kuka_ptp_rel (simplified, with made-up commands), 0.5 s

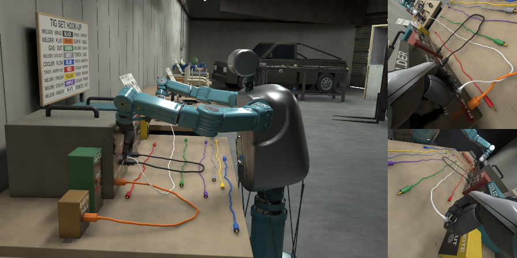R joints 100 51 -62 40 107 -105 -95, 581 -447 918, 6 0 -100, 1 100 0, 8, tips 15 34 124, 25 57 126, 6 58 125. L joints 109 52 -79 59 108 -92 -80, 607 403 940, 13 22 -97, -8 97 21, 9, tips 15 -33 124, 24 -57 125, 6 -57 125. Torso joints 171. Base. Camera 330 1707 1324, 2 -98 -21, -100 -3 3

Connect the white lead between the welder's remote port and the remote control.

R: PTP_REL {A1 -0.14, A2 0.41, A3 0.11, A4 0.72, A5 0.18, A6 0.06, A7 0.30}
R: GRIP(0.0)
L: PTP_REL {A1 -0.05, A2 0.94, A3 0.16, A4 1.73, A5 0.07, A6 0.13, A7 0.78}
L: GRIP(12.0)
L: SET_thumb({thumb_x -1.6, thumb_y 21.4, thumb_z 7.5})
L: SET_index({index_x 2.6, index_y -13.0, index_z 4.3})
L: SET_middle({middle_x 0.0, middle_y -11.2, middle_z 4.5})
